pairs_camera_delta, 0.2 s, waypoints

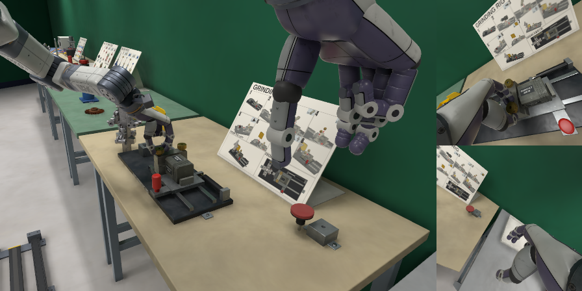R 92 -1 272, -3 92 38, 87 -16 46, 71, tips 15 4 124, 23 90 126, 6 90 125, -10 41 66, -22 39 59. L -172 8 868, -2 93 37, -68 26 -69, 25, tips 15 -26 124, 24 -67 125, 6 -66 125, -10 -40 66, -22 -39 59. Base. Camera 466, 4 -92 -38

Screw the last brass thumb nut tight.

R: position x=+0 y=+0 z=+0 grip=+1 thumb thumb_x=+0 thumb_y=+0 thumb_z=+0 index index_x=+0 index_y=+0 index_z=+0 middle middle_x=+0 middle_y=+0 middle_z=+0 ring ring_x=+0 ring_y=+0 ring_z=+0 little little_x=+0 little_y=+0 little_z=+0 | L: position x=-1 y=+0 z=-1 rotation rx=+0.3 ry=-8.3 rz=-2.6 grip=-17 thumb thumb_x=+0 thumb_y=-6 thumb_z=-1 index index_x=+0 index_y=+2 index_z=+0 middle middle_x=+0 middle_y=+2 middle_z=+0 ring ring_x=+0 ring_y=+0 ring_z=+0 little little_x=+0 little_y=+0 little_z=+0 | base forward=+0 left=+0 turn_left=+0.0
